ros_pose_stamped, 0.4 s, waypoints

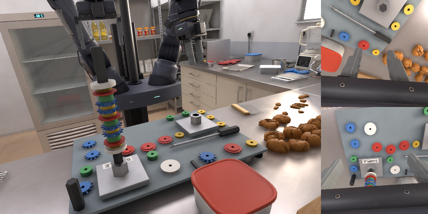R 404 -189 1191, 0 0 -100, 0 100 0, 110. L 500 104 1110, 17 8 -98, -41 91 0, 42. Base. Camera 1092 -259 1213, -88 32 -36, 37 92 -8
right_pose: {position: {x: 0.4036, y: -0.1887, z: 1.1909}, orientation: {x: 0.000, y: -1.000, z: 0.000, w: 0.001}}
right_gripper: {position: 0.1100}
left_pose: {position: {x: 0.4996, y: 0.1040, z: 1.1098}, orientation: {x: -0.210, y: 0.973, z: 0.020, w: 0.093}}
left_gripper: {position: 0.0418}
base: {forward: 0.0000, left: 0.0000, turn_left: 0.000}

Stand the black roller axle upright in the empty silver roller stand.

right_pose: {position: {x: 0.4037, y: -0.1888, z: 1.1909}, orientation: {x: 0.000, y: -1.000, z: 0.000, w: 0.000}}
left_pose: {position: {x: 0.5563, y: 0.1214, z: 1.0405}, orientation: {x: -0.393, y: 0.900, z: 0.076, w: 0.172}}
base: {forward: 0.0000, left: 0.0001, turn_left: 0.000}
